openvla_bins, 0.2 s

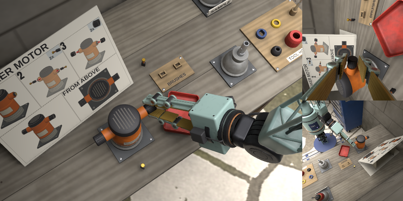R 10 19 984, -72 -18 67, 31 77 55, 36. Base. Camera 1059, 4 -35 -94

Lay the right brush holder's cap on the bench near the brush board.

128 126 129 106 128 117 53 128 128 128
